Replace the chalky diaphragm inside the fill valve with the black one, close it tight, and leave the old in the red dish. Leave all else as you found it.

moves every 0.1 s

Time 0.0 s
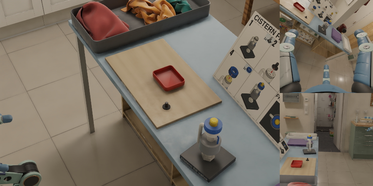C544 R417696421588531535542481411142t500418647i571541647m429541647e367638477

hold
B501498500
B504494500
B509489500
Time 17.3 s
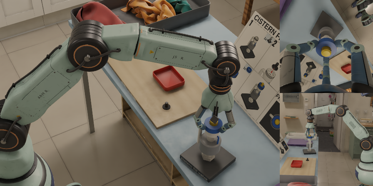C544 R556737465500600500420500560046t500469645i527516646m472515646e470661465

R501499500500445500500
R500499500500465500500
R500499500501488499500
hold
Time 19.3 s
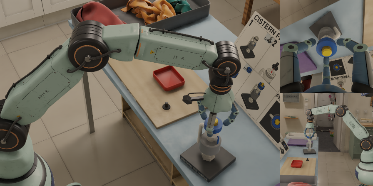C544 R556737465500600500547500588060t500462647i533519646m467519646e470662465

R500500500500559500500
R500499500501559500500
R500500500501558500500
R500500500500558501500
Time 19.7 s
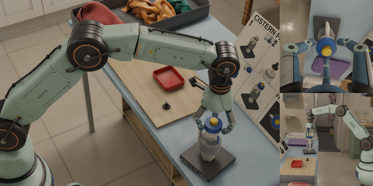C544 R556737465500600500598500518060t500462647i533519646m467519646e470661465

R500500500500559501500
R500500500500559500500
R500500500500559500500
R500500500500560501500
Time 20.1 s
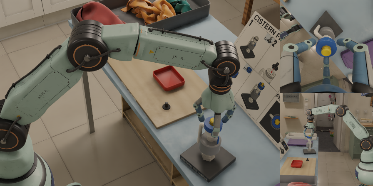C544 R556737465500600500576500435060t500462647i533519646m467519646e470661465

R500500500500560501500
R500500500500560500500
R500500500500555500500
R500500500500535500500
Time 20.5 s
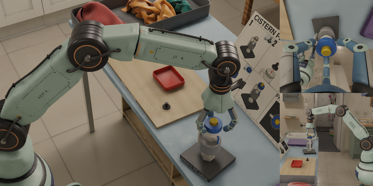C544 R556737465500600500504500400060t500462647i533519646m467519646e470662465

hold
hold
hold
Rt500505500i496498500m504498500
R500500500500499500500
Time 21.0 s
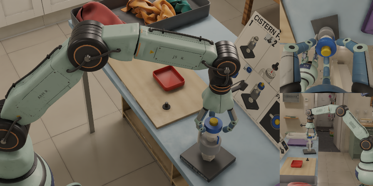C544 R556737465500600500500500400056t500464647i531518646m469518646e470662465

Rt500505500i496498500m504498500
R500500500500498500500i496498500m504498500
Rt500500499i496498500m503498500
R500500500500499500500t500501499i500499500m499500500
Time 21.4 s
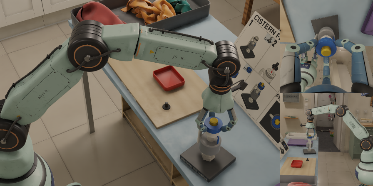C544 R556737465500600500502500400051t500465647i528517647m471517647e470662465

R500500500500499500500t500513496i488492495m513492495
R500500500500494500500t500524492i475485488m526485488
R500500500500474500500t500531486i466480479m535480479
R500499500500453499500t500529487i467480480m534481480
